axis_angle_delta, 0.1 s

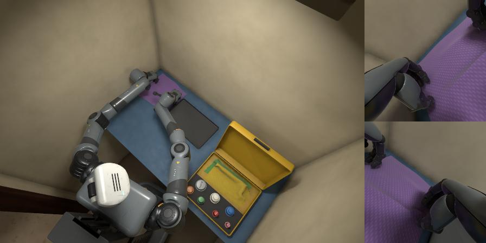R 712 160 25, 1 15 -99, 100 -10 -1, 30, tips 17 24 123, 26 70 124, 6 70 125, -13 40 67. L 754 349 24, 2 15 -99, -97 23 1, 32, tips 17 -22 123, 26 -71 125, 6 -71 124, -13 -40 66. Camera 102 -263 1261, 37 21 -91, 49 -87 0

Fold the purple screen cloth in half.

right position: 0.3 0.0 0.0; gripper: 2.9; thumb: 0.0 0.0 0.0; index: 0.0 0.0 0.0; middle: 0.0 -0.1 0.0; ring: 0.0 0.0 0.0
left position: -0.1 0.0 0.0; gripper: 4.8; thumb: 0.0 0.8 0.0; index: 0.1 -0.7 0.0; middle: 0.0 -0.7 0.0; ring: 0.0 0.0 0.0
